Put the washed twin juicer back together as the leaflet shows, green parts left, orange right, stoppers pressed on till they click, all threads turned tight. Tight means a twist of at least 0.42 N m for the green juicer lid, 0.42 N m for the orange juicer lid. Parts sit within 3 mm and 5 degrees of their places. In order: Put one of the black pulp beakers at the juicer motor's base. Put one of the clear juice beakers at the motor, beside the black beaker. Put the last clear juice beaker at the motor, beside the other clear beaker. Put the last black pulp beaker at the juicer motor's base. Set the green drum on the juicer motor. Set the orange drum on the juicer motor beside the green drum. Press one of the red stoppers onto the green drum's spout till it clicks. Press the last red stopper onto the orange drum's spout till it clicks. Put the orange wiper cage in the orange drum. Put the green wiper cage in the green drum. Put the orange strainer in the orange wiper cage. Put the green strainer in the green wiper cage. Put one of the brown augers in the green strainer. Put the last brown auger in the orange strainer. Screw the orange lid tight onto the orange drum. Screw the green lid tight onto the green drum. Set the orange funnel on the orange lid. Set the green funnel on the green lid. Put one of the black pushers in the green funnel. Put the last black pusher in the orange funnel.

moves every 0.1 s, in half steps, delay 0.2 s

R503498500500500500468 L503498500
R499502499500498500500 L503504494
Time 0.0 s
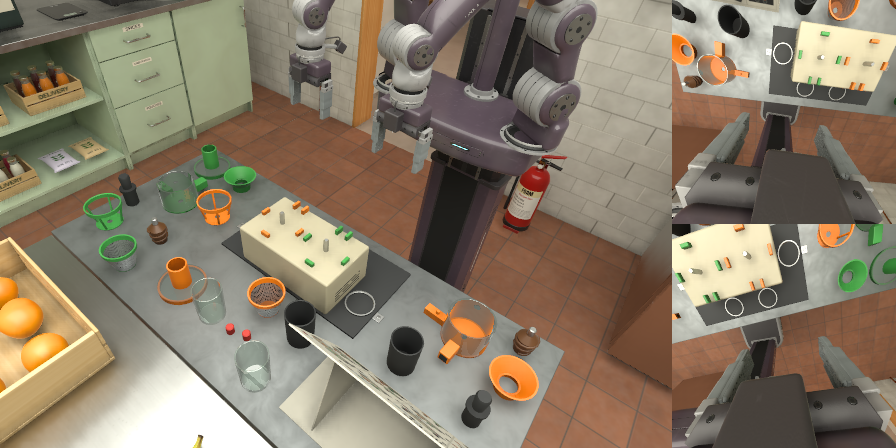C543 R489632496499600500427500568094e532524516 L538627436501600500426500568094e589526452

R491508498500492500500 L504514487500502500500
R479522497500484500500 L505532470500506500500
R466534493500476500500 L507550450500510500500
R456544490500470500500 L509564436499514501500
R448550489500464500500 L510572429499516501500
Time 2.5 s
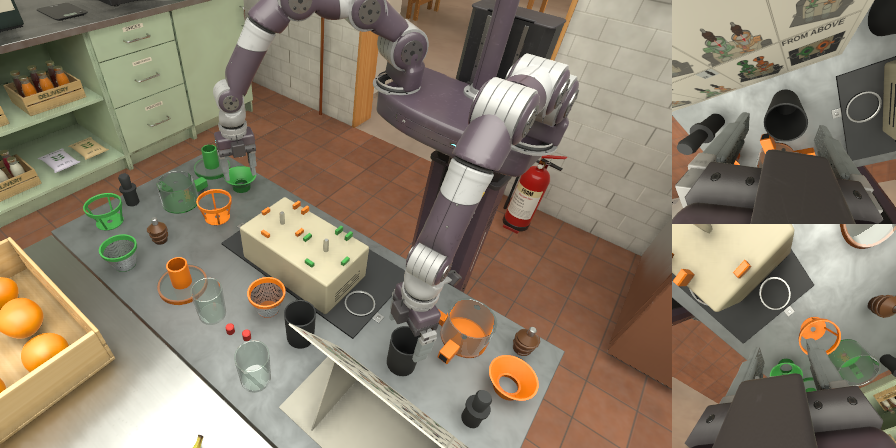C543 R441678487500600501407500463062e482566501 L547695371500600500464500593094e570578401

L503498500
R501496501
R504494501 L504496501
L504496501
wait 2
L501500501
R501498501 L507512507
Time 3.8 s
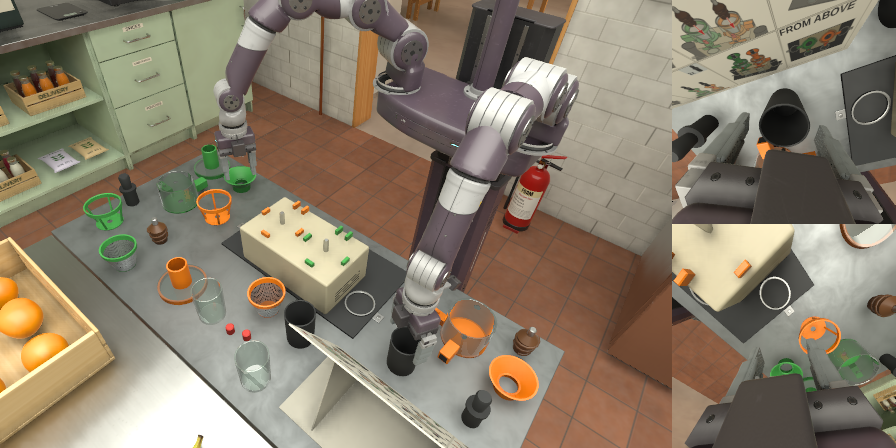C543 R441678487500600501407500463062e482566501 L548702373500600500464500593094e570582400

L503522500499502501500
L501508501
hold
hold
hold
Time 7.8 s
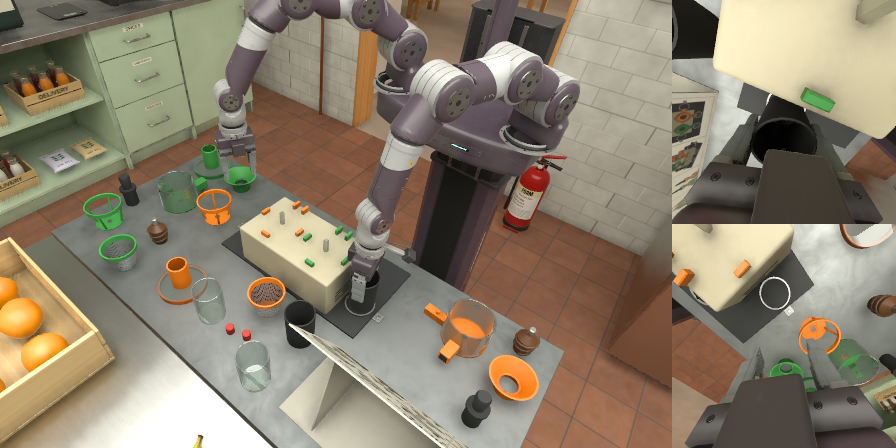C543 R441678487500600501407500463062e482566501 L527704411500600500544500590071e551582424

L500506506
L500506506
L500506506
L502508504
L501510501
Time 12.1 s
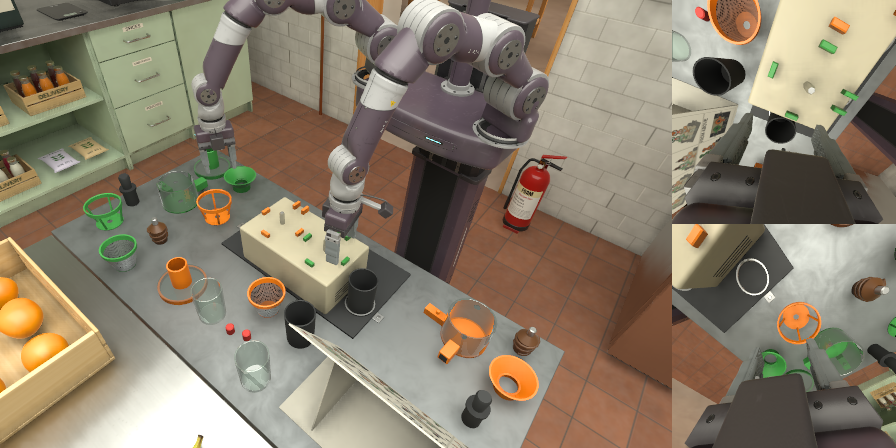C543 R424678494500600501407500463062e464566508 L509678419500600500544500590085e540560436

B522437499
B524434499
B524433499
B524434499
B523436499
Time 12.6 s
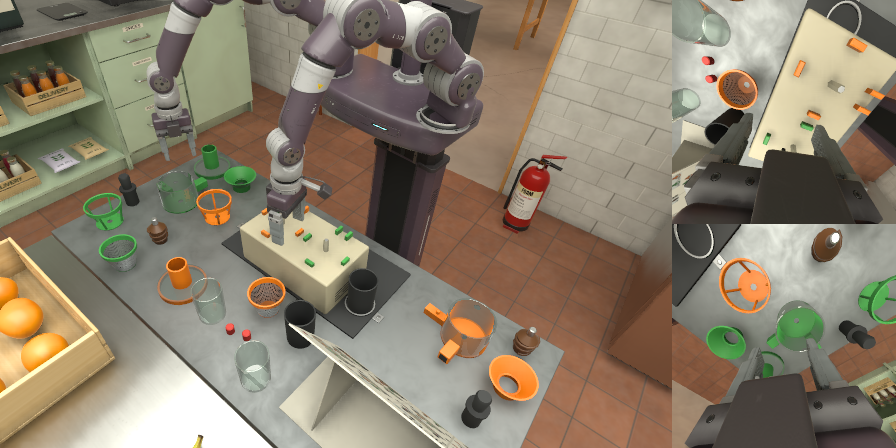C543 R392678509500600501407500464062e432566522 L477678434500600500544500590085e508560450

B521440499
B520444500
B518450500
B516456499
B513463499
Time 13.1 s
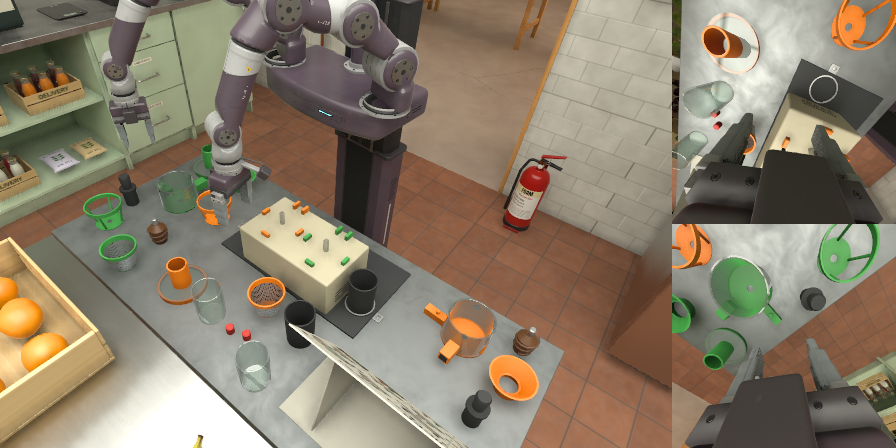C543 R359678523500600500407500464062e400566537 L444678448500600500544500590085e475560464

B510472500
B507480500
B504489499
hold
hold
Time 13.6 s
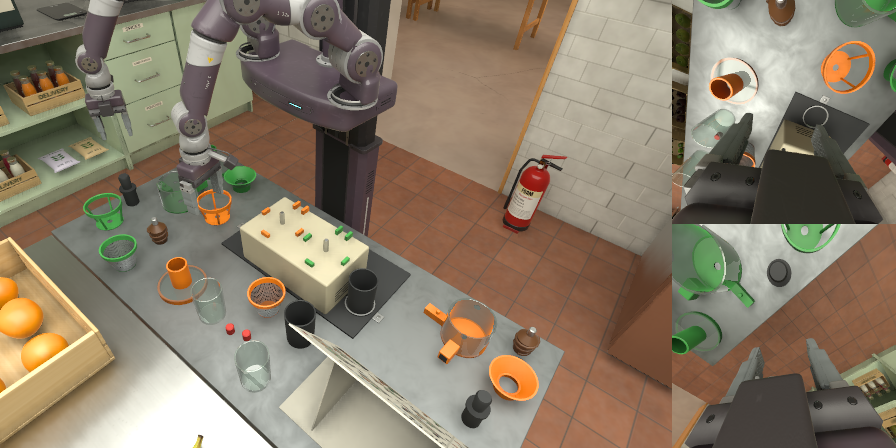C543 R341678531500600500407500464062e383566544 L426678456500600500544500590085e458560472

hold
hold
hold
hold
hold
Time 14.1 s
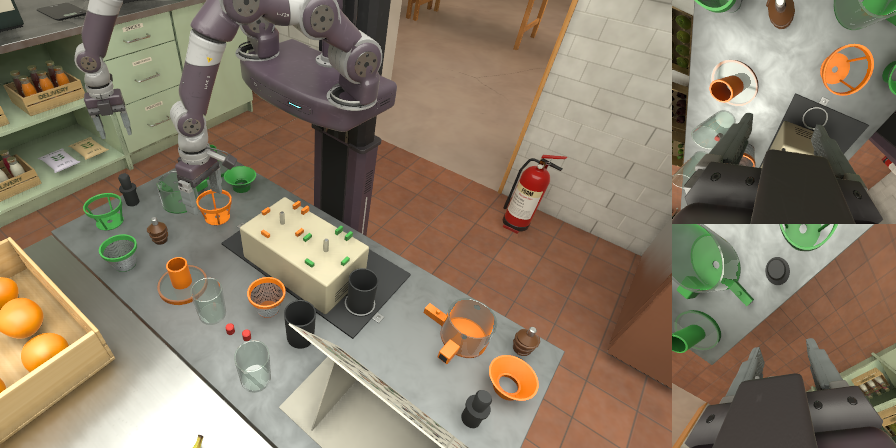C543 R341678532500600501407500464062e381566545 L425678456500600500544500590085e457560472

hold
L505502488500498500509
L507506474
L512514450500494500500
L517520429500492500500
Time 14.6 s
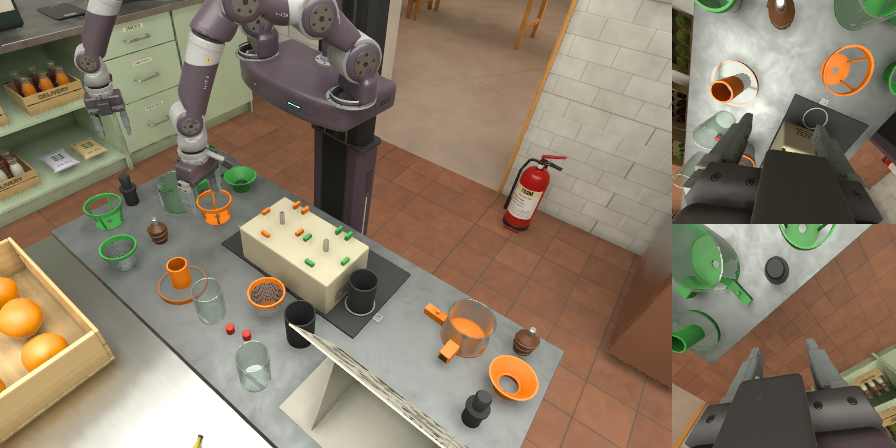C543 R341678532500600501407500464062e381566545 L425678455500600500544500590094e457561472

L520526414500490500500
L521528404499490502500
L520528401499488502500
L522528402499488502500
L522528402497488500500
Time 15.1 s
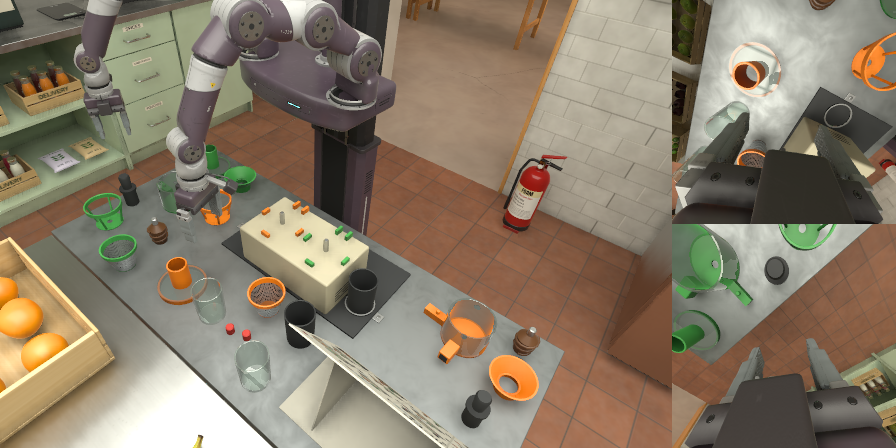C543 R340678532500600501407500464062e381566545 L428684436500600501538499593094e459569459

L521528404497490500500
L520524416497490500500
L518520431497492500500
L511512451497494500500
L507506471
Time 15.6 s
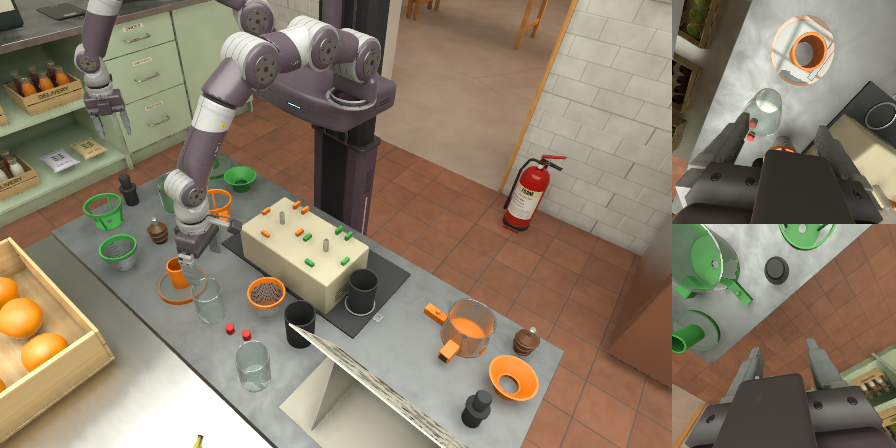C543 R341678532500600501407500464062e381566545 L433692411500600501528499596094e465583446

L505502486499498502500
L502500494
hold
hold
hold
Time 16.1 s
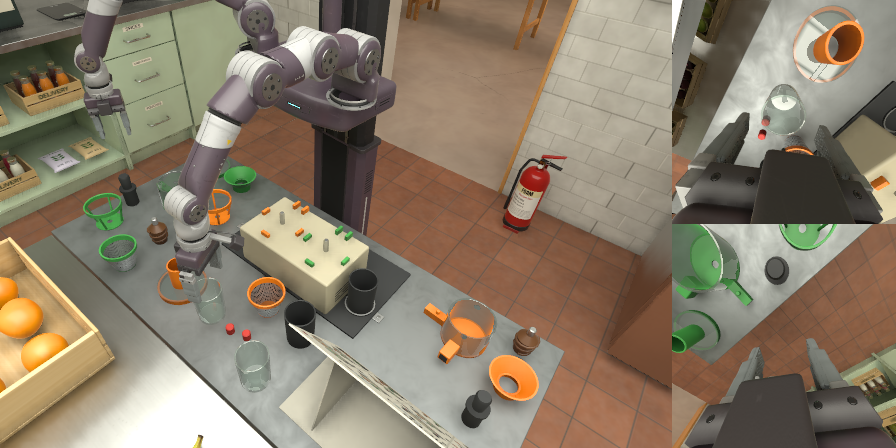C543 R341678532500600501407500464062e381566545 L435694403500600501525500597094e467589442

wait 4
L500514503
L499530504
L499550504
L500562503
L502556501
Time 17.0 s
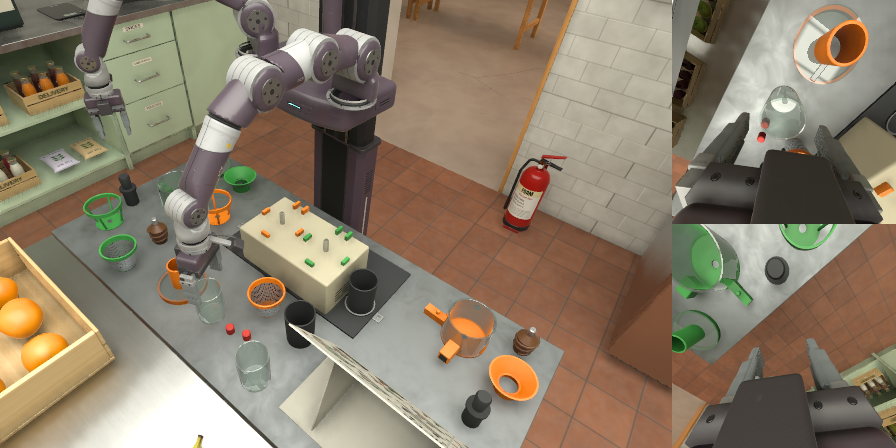C543 R341678532500600501407500464062e381566545 L434698404500600500525500597094e466592442

L503540500
L503520500
L502508501
hold
hold
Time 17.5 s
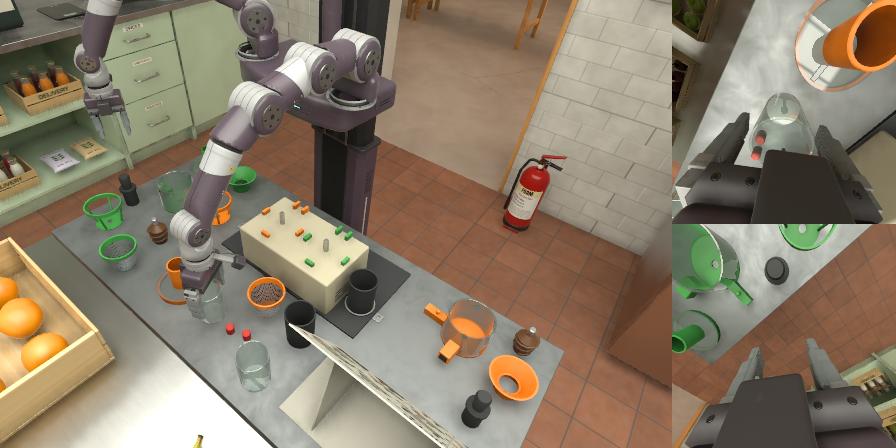C543 R341678532500600501407500464062e381566545 L434710404500600501525500597094e466604442

L503498500500500500460
L503498500500500500460
L503498500500500500460
L503498503500500500490
L503498503500500500490
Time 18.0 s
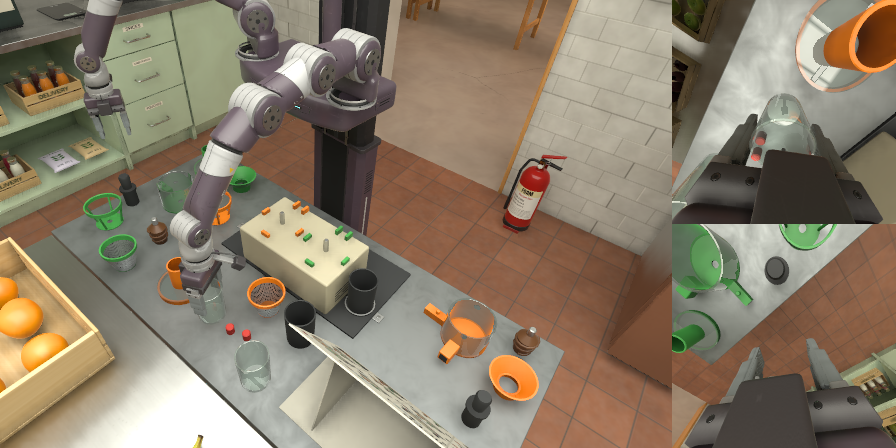C543 R341678532500600501407500464062e381566545 L434710404500600500525500597071e466604442

L502498501500500500490
hold
hold
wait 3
L503484503
L505466504
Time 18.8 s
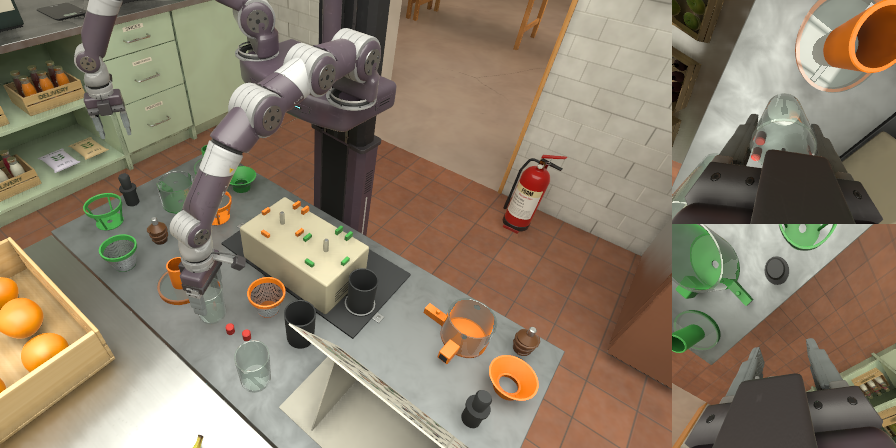C543 R341678532500600501407500464062e381566545 L434711404500600500525500597071e466604442

L514440512500496500500
L523420523500490500500
L535408536500486500500
L543406545501484498500
L550410549503480500500
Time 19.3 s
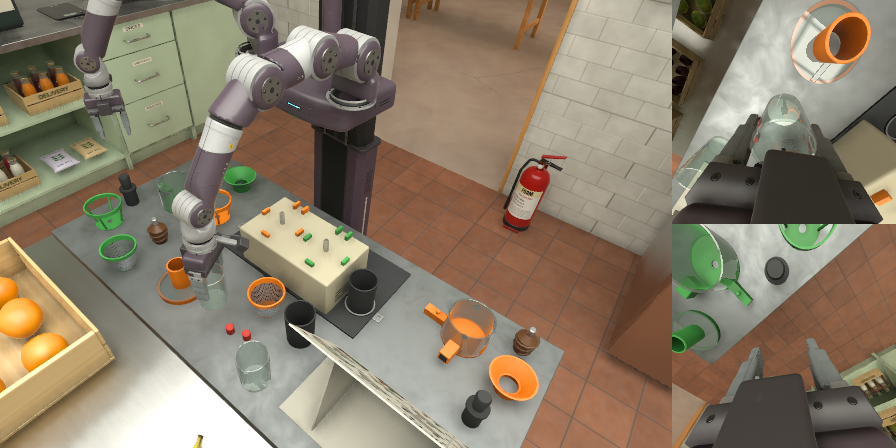C543 R341678532500600501407500464062e381566545 L437697407499600499520501598071e467590443

L557418553503476500500
L565428559503474497500
L572438563503472497500
L581456565503470500500
L587474565503468500500
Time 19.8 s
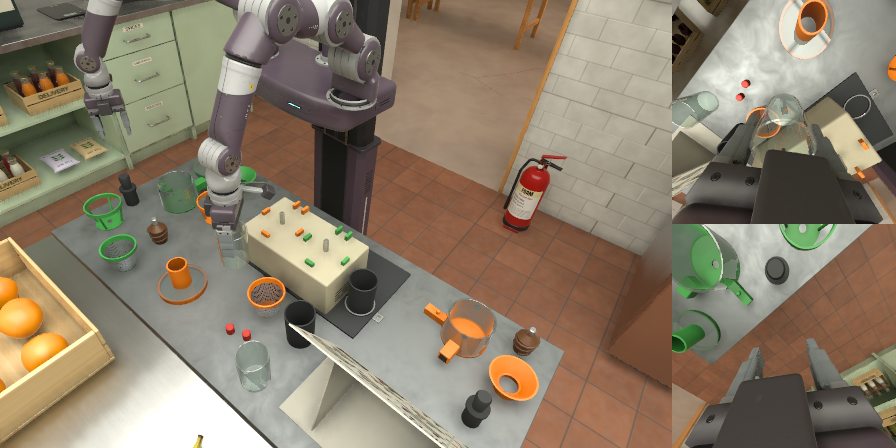C543 R341678532500600501407500464062e381566545 L451675421499600499500501600071e474561450

L593488563501466498500
L596496560501466498500
L599500560501464498500
L600502556501464498500
Re502502501 L603502553501466498500e549486490
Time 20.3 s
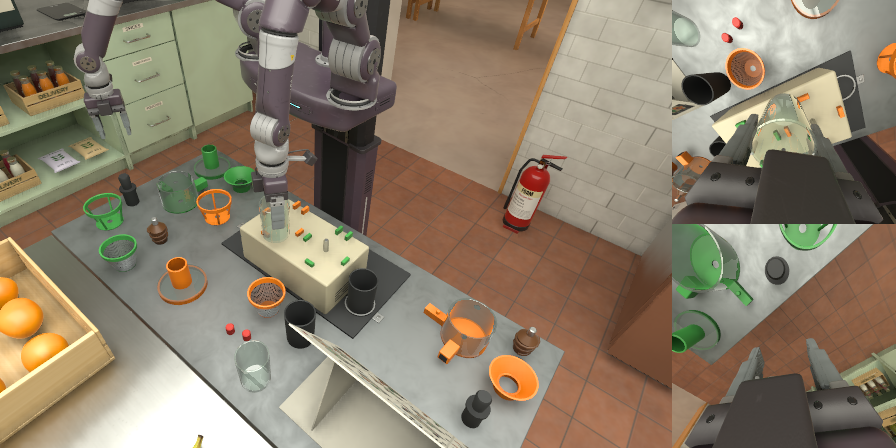C543 R341678532500600501407500464062e381566545 L474671438499600499470501595071e486547457

Re503502500 L604500548501466498500e554490481
L606502545503466500500
L608502541503466500500
L609500537501466498500
L607500533500466497500
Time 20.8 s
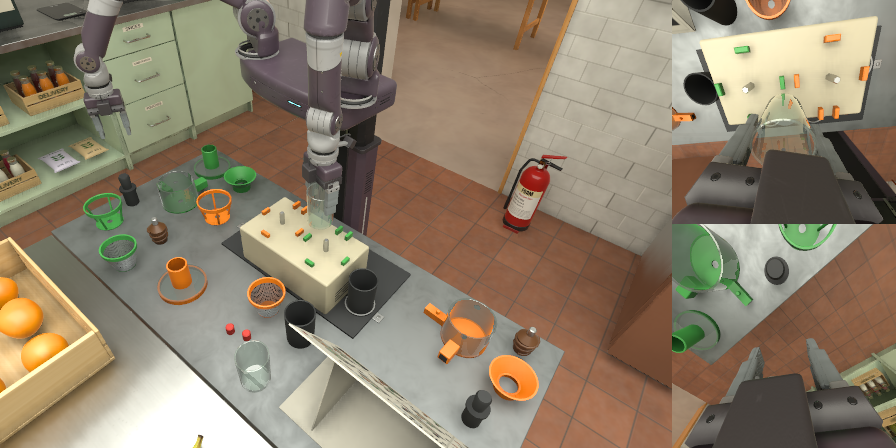C543 R340678532500600501407500464062e382566545 L501671451499600500441499581071e501544454

L595502528500470497500e586504511
L576508519500478497500
L543534511500488497500
L516564503500494497500
R500500500 L504590498
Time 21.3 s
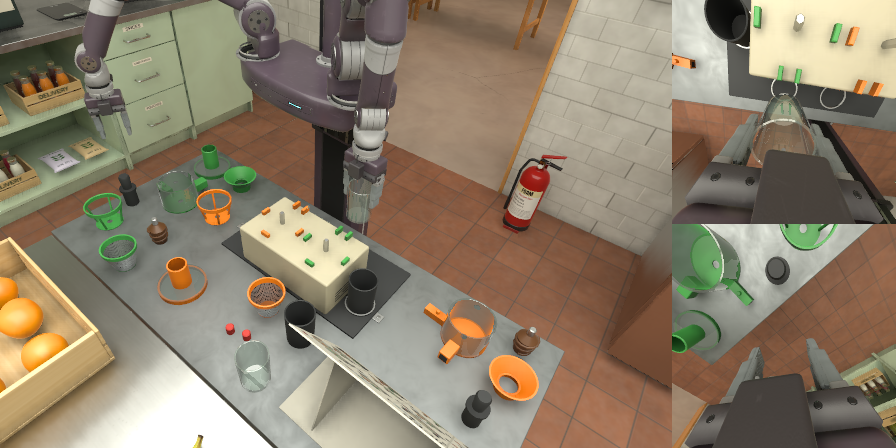C543 R341678532500600500407500464062e382567545 L525673458499600500423499564071e525545455

L501600498
L502596501
L503582503
L503560503
L500538503
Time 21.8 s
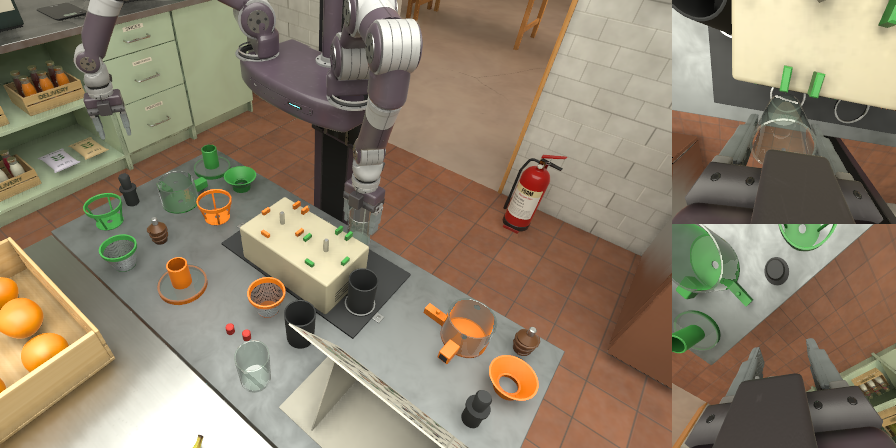C543 R341678531500600501407500464062e382567545 L526697458500600500422500563071e529570441

L499518502
L500506503
L502500501
L502500501
hold
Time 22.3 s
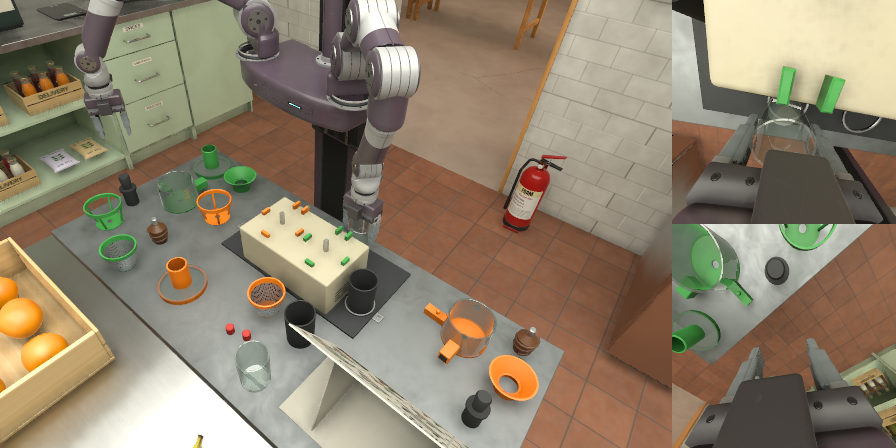C543 R341678532500600501407500464062e382567545 L526705458500600500422500563071e530581438

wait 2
L500498500
L496500499
L491504498
L490504496
L491502495
L493502496
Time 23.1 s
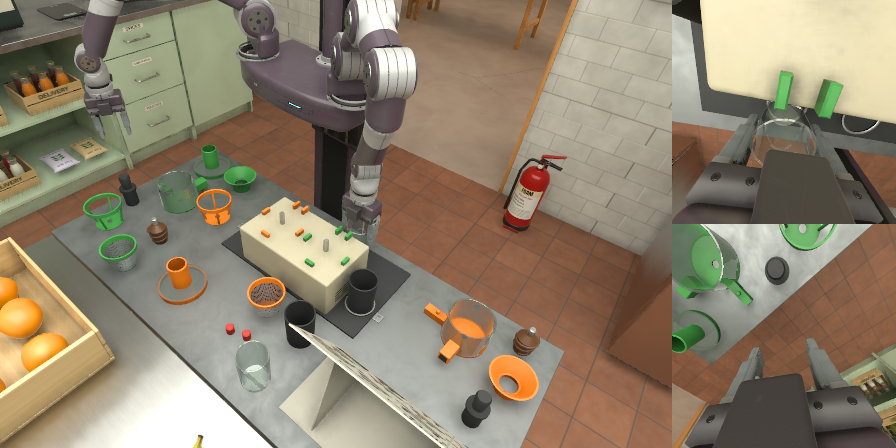C543 R341678532500600501407500464062e382567545 L525705457500600500422500563071e528581437

L494504498
L496508499
L500510500
L502510501
L502508501
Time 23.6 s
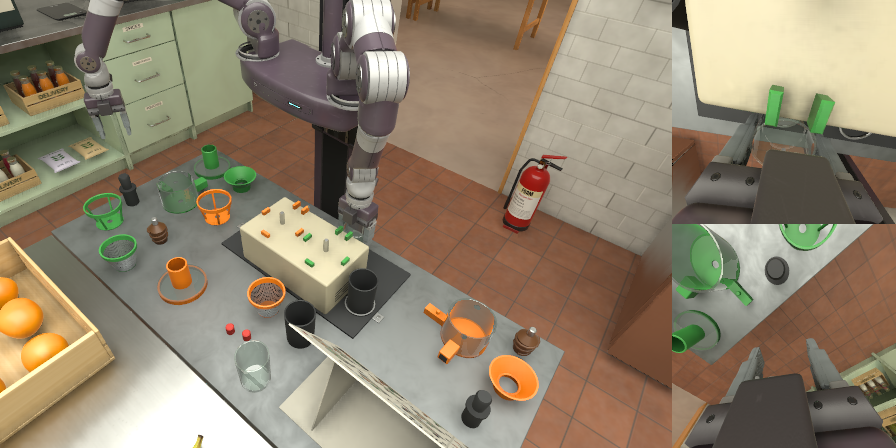C543 R341678532500600501407500464062e382567545 L523707456500600500422500563071e525583436

L502498501
hold
hold
hold
hold
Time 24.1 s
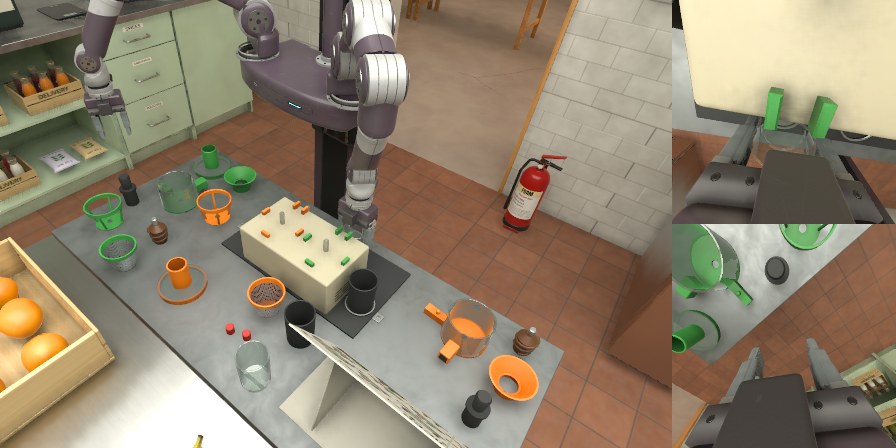C543 R341678532500600501407500464062e382567545 L523708456500600500422500563071e525584436

hold
L500500503500500500514
hold
hold
hold
hold
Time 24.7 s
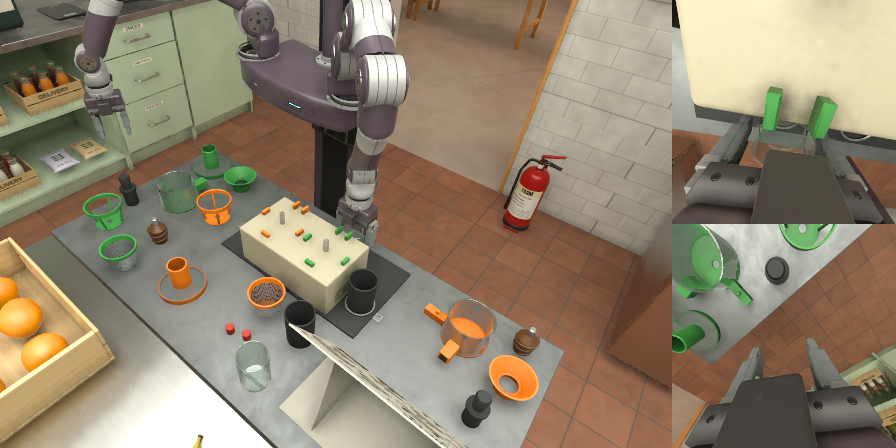C543 R341678532500600501407500464062e382567545 L522708456500600500422500563085e525584436

hold
L505486504500500500509
L508470509
L511448515
L511430512
L507414492
L498408469500502500500
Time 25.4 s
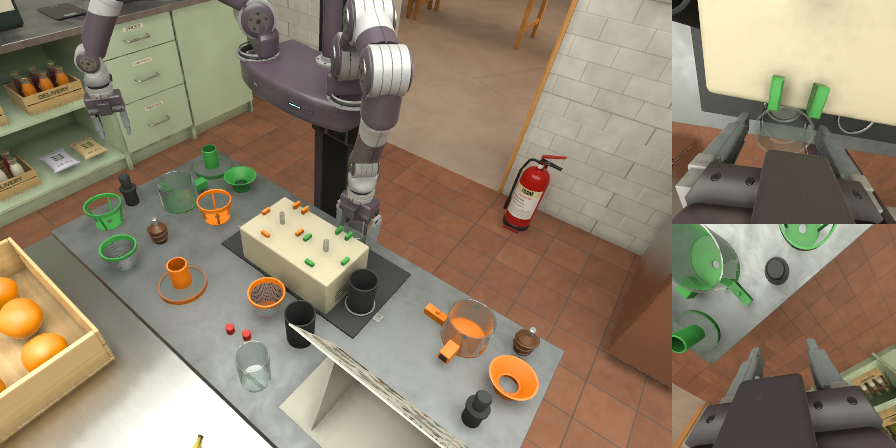C543 R341678532500600501407500464062e382567545 L524702458500600500422500563094e527578438

L488422444502504501500
L481442422502506501500
L474466408501506498500
L468482400500506500500
L458488399500508500500
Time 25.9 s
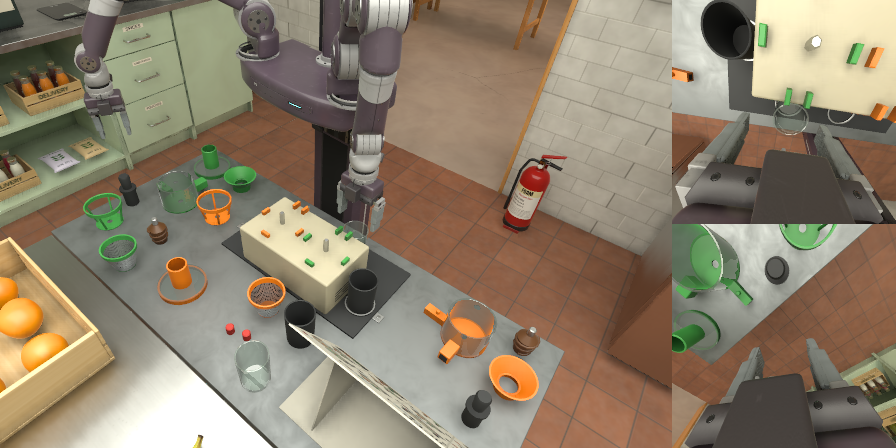C543 R341678532500600501407500464062e382567545 L522682447500600500424500565094e522554446

L453486405500508500500
L443486413499508502500
L435486416499508502500
L428486421499508502500
L423486427499506502500
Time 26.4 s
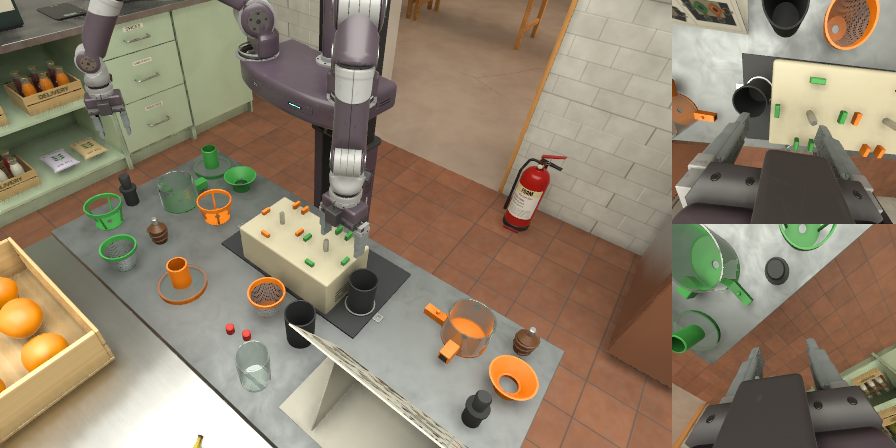C543 R341678532500600501407500464062e382567545 L510678421500600501428500570094e512554443

L418488436499506502500
L410488442499508502500
L407488451499508502500
L404488458499508502500
L401498464499506502500
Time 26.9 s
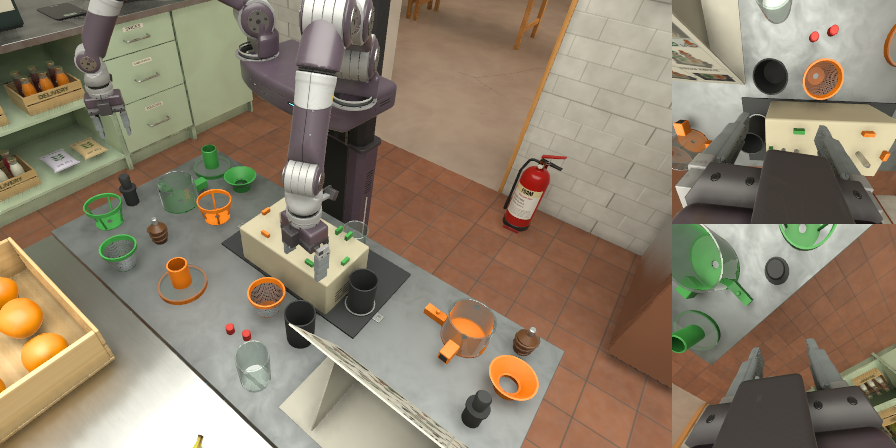C543 R341678532500600501407500464062e382566545 L489675402501600501433500574094e499559440

L402510470499506502500
L416528480499506502500
L437540487
L460536494499502504500
L479524497
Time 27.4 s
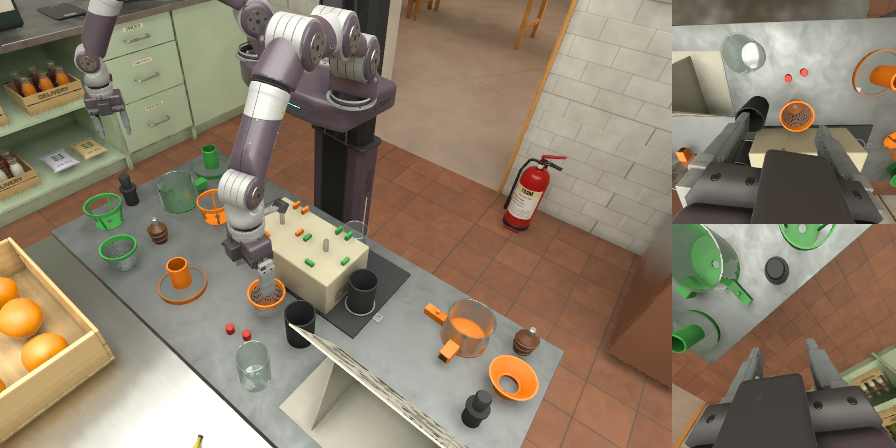C543 R341678532500600501407500464062e382566545 L463676393501600501438500578094e485570438

L492514501499502502500
L497506500
hold
L502500501
hold
